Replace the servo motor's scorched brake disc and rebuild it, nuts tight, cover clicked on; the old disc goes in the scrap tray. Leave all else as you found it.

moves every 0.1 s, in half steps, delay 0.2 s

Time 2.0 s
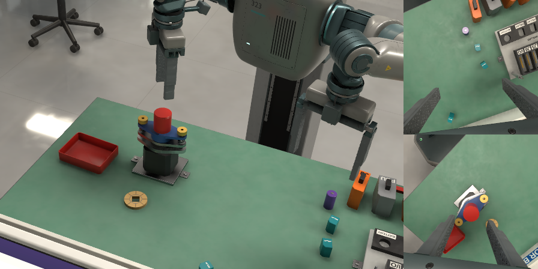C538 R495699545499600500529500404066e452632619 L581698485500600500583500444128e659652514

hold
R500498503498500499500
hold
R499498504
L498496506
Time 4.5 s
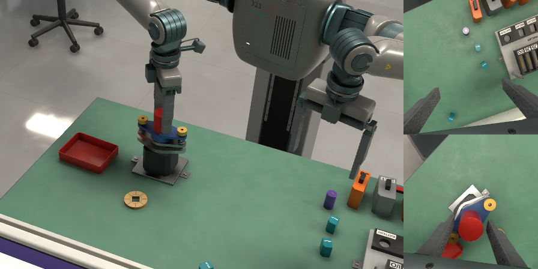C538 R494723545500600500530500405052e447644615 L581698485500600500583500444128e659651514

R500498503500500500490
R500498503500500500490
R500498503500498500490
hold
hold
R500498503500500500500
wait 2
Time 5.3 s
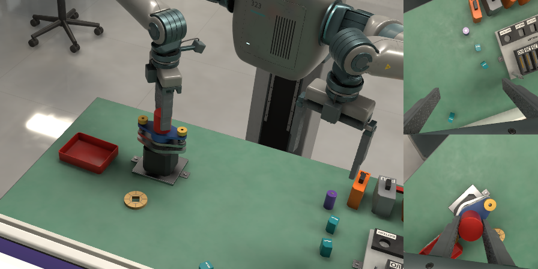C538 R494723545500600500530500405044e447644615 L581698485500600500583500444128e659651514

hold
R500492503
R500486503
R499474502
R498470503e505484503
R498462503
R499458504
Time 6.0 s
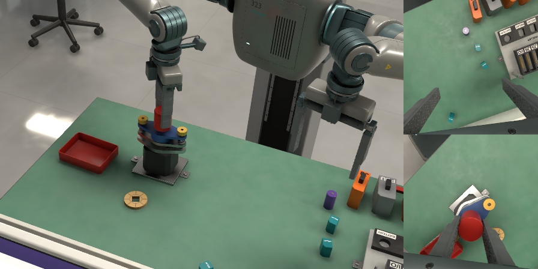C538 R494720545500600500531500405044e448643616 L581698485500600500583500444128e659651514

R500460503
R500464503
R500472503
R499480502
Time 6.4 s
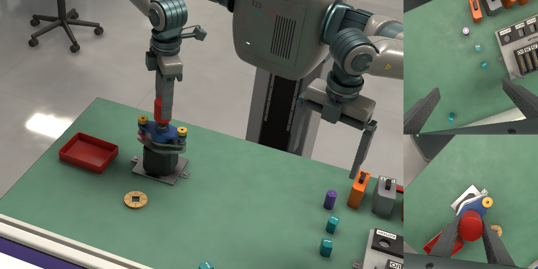C538 R494714545500600500530500405044e449639617 L581698485500600500583500444128e659651514

hold
hold
hold
hold
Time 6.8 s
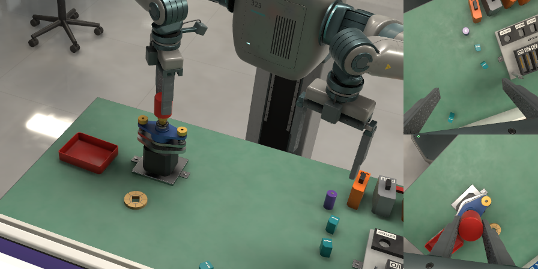C538 R494711545500600500530500405044e449638617 L581698485500600500583500444128e659651514

R499498504
R500496500500502500500
R501494491500508500500
R505488472498520499500
R510484451498534499500
R515484425500550500500
R517488402499566502500e575496428
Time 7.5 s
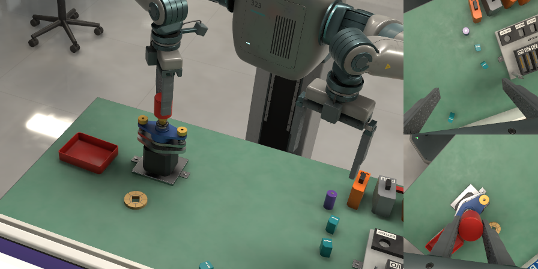C538 R494710542500600500523500403044e452638614 L581698486500600500583500444128e659651514

R519500389499584502500e589502418
R521514383497600500500
R520536387497614500500
R516558397496622502500
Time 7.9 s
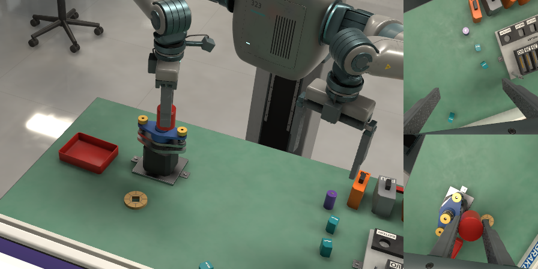C538 R497709525500600501482501402044e466638601 L581698485500600500583500444128e659651514

R513580412496624502500
R512596428496620502500
R507610444497608500500
R504618459499594502500
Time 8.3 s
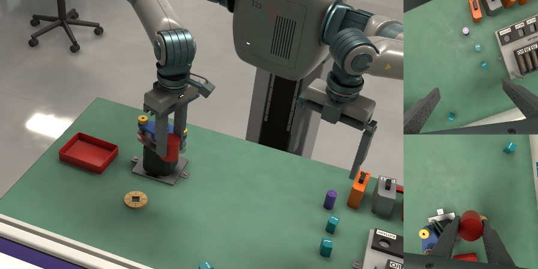C538 R500720507500600501421501439044e479647587 L581698485500600500583500444128e659651514

R502618472499578502500e535570464
R503612485499560502500
R503596492497542500500
R501580498497526500500 L499498504
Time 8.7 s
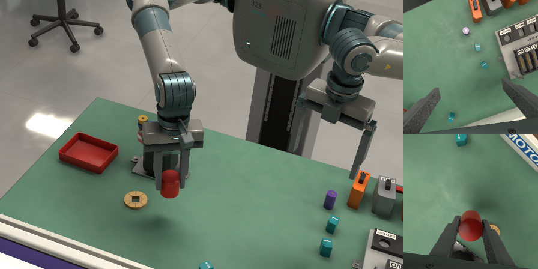C538 R501740499500600501400500490044e485658581 L581698485500600500583500444128e659651514

R500560500497514500500
R499542504
R499522504
R499508504
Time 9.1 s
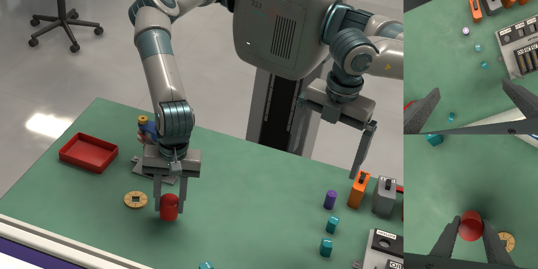C538 R502754498500600500400500506044e485665579 L581698486500600500583500444128e659651514

R500500503500500500523
hold
hold
hold
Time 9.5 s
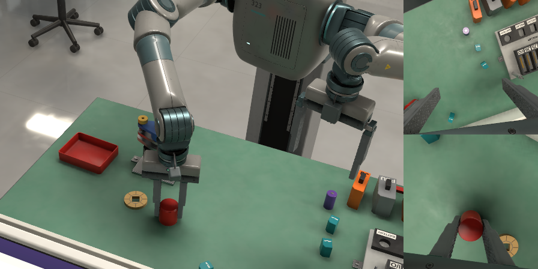C538 R502756498500600500400500506061e485666579 L581698486500600500583500444128e659651514

hold
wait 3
R498496506
hold
R498496506
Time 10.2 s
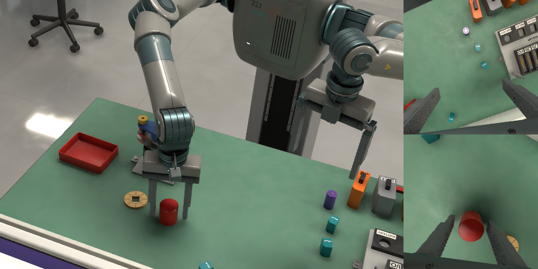C538 R502756498500600500400500506067e485666579 L581698485500600500583500444128e659651514

hold
hold
R500486503
R499470504
R499444504500502500500
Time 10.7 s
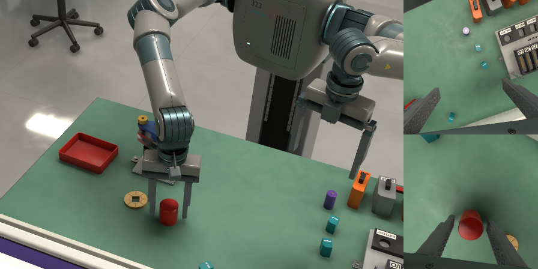C538 R501756498500600500400500506067e485665579 L581698485500600500583500444128e659651514

R499420509501506498500
R496396519500522500500
R495382535500542500500
R491378555500572500500
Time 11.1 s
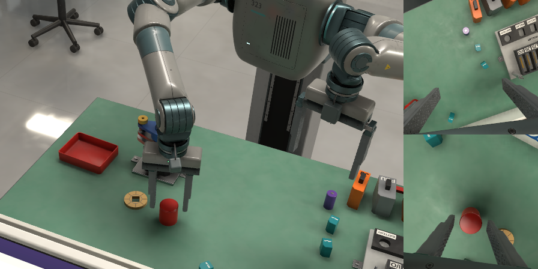C538 R501746499500600500400500509067e484658581 L581698485500600500583500444128e659651514

R487384574500596500475e477388557
R484394589500614500500e475382570
R483404601501622498500e478380580
R482416609501626498500e481386587
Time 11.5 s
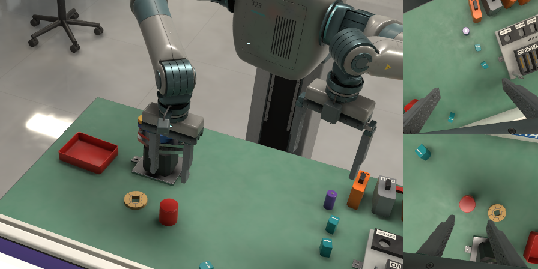C538 R500726508499600500414500551042e479637592 L581698486500600500583500444128e659651514

R479428617501628498500e489390592
R479446622501628498500e498396594
R480464620501626498500e503410590
R482490602501616498500e485446570
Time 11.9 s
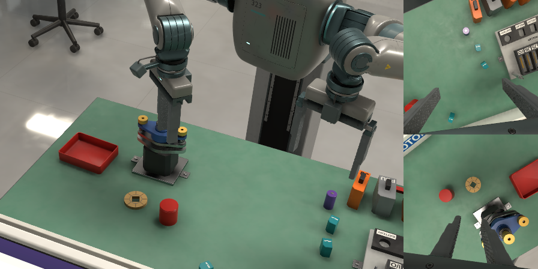C538 R497712527500600499473501596042e477616609 L581698486500600500583500444128e659651514

R486512580503602500500e462488547
R489524551503576500500e455516520
R493526527503552500500e472518502
R499518512500528500500e490512493
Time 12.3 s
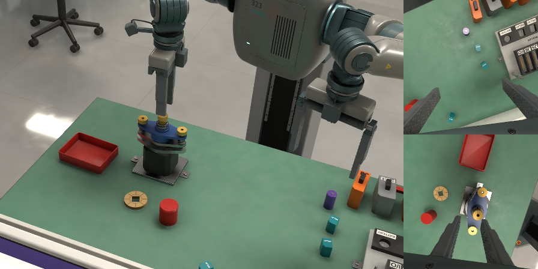C538 R495710543500600499540501592042e473610620 L582698486499600500583500444128e659651514

R501508506500512500500
R502500504
hold
hold
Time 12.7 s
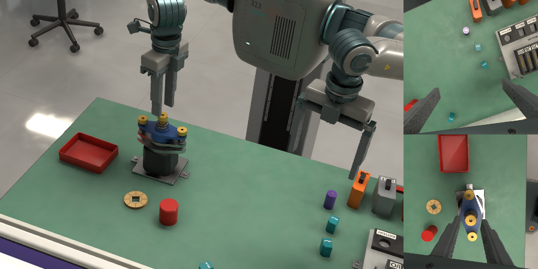C538 R494713545500600500555500583042e471610620 L581698485500600500583500444128e659651514

hold
hold
R500504503
R500512503
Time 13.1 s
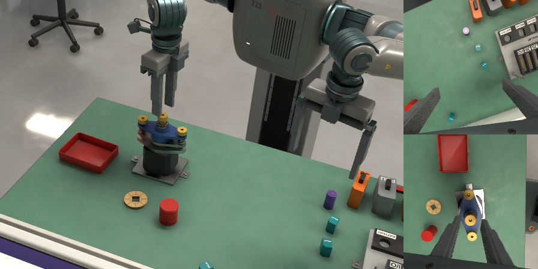C538 R494713545500600500555500584042e471611620 L581698485500600500583500444128e659651514

R499524502
R499532502
R499530502
R499522502
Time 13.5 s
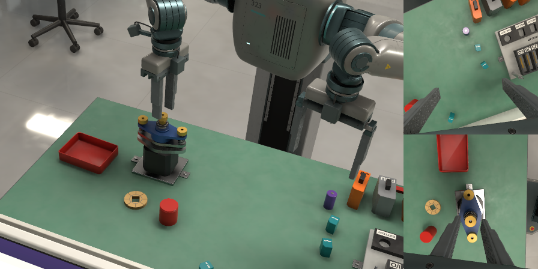C538 R494717545500600500555500584042e471612619 L581698486500600500583500444128e659651514

hold
hold
hold
R499498504500500500460
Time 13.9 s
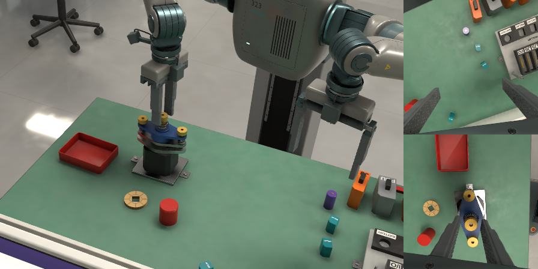C538 R494720545500600500555500584042e471613618 L581698486500600500583500444128e659651514

R500498503500500500460
R500498503500500500470
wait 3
R500498503500450500500e459538496
R500498503500400500500
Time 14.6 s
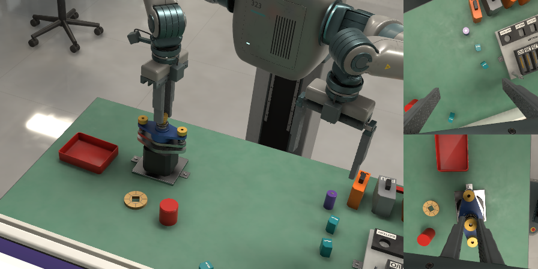C538 R494720545500600500555500584024e471613618 L581698486500600500583500444128e659651514

R500498503500362500500
R500498503500354497500
R500498503501352498500
R500498503501352498500
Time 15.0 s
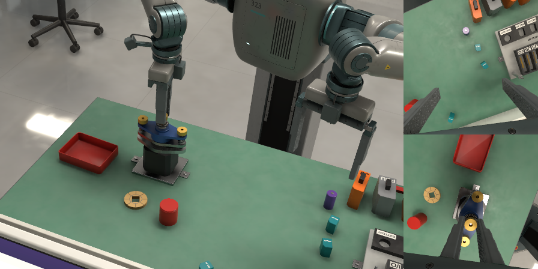C538 R494720545499600500500500600024e461622618 L581698485500600500583500444128e659651514

R500498503501352498500
R500498503501352498500e467552492
R500498503501352498500
R500498503501352498500
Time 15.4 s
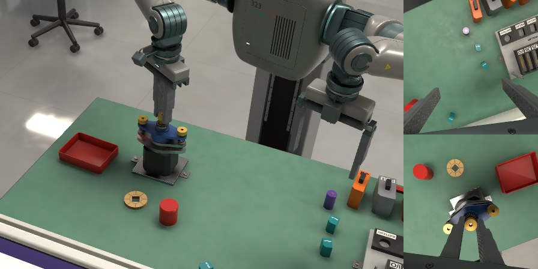C538 R494720545499600500422499563024e454631617 L581698485500600500583500444128e659651514

R500498503501352498500
R500498503501354498500e479546492
R500498503500356497500
R500498503500356497500
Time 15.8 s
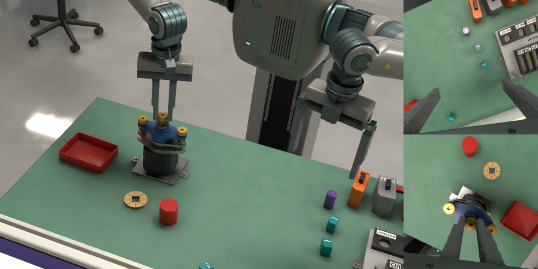C538 R494720545499600500402499478024e449639616 L581698485500600500583500444128e659651514

R500498503501358498500e486538492
R500498503501358498500
R500498503501360498500
R499498502501360498500e491536491
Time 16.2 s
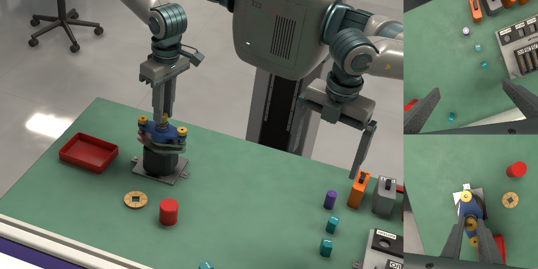C538 R494720545500600500454500411024e446645615 L581698485500600500583500444128e659651514

R499498502501360498500
R499498502500358500500
R499498502500358500500e494532491
R499498502500358500500
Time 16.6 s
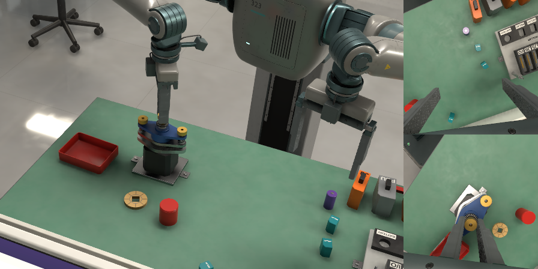C538 R494720545500600500536500407024e445651615 L581698486500600500583500444128e659652514

R499498502500360500500
R499498502500360500500e499524492
R499498502500382500500
R499498502500426500500
